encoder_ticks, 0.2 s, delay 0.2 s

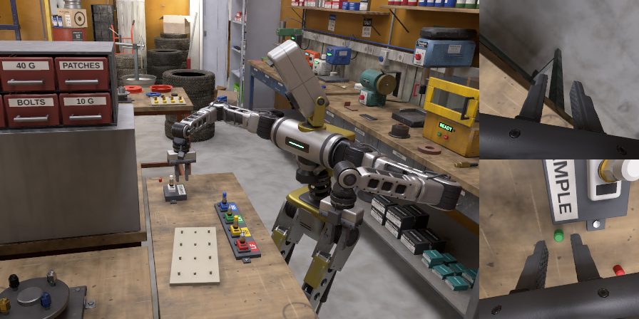R joints 101 86 -104 113 -90 87 -44, 355 -403 43, -1 0 -100, 95 -32 -1, 29. L joints 97 90 -84 125 -82 101 -136, 310 371 122, 0 0 -100, -15 99 0, 29. Torso joints 393. Base. Camera 1166 985 757, -58 -73 -36, -79 61 4
3195,3024,862,3336,1018,3037,1545,29,3157,3073,1096,3469,1116,3199,506,29,393,0,0,2048

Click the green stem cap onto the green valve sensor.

3174,3021,852,3336,1006,3009,1603,29,3157,3073,1096,3469,1116,3199,506,29,393,0,0,2048
